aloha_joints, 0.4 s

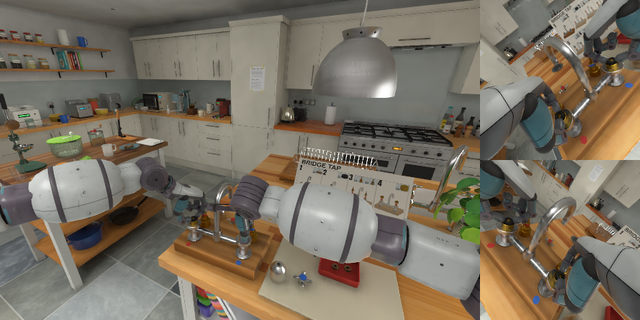R joints 96 9 -87 95 -135 79 -109, 685 239 124, 1 0 -100, 96 29 1, 7, tips 24 38 133, 27 75 135, 9 55 81. L joints 83 76 -72 103 78 -50 9, 689 446 123, 0 0 -100, -94 33 0, 7, tips 24 -38 133, 27 -76 134, 9 -55 81. Torso joints 526. Base. Head 23 22. Camera 165 36 619, 85 36 -38, 39 -92 0
[1.448, 1.334, -1.254, 1.804, 1.370, -0.877, 0.161, 0.06, 0.024, -0.038, 0.133, 0.027, -0.076, 0.134, 0.009, -0.055, 0.081, 1.671, 0.159, -1.519, 1.655, -2.356, 1.374, -1.901, 0.06, 0.024, 0.038, 0.133, 0.027, 0.075, 0.135, 0.009, 0.055, 0.081, 0.526, 0.000, 0.000, 0.000, 0.402, 0.386]

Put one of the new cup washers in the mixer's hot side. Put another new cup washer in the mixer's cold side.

[1.448, 1.334, -1.255, 1.806, 1.368, -0.877, 0.162, 0.13, 0.024, -0.031, 0.133, 0.026, -0.082, 0.135, 0.009, -0.055, 0.081, 1.672, 0.159, -1.520, 1.655, -2.356, 1.375, -1.900, 0.14, 0.024, 0.031, 0.133, 0.026, 0.084, 0.135, 0.009, 0.054, 0.086, 0.526, 0.000, 0.000, 0.000, 0.400, 0.386]
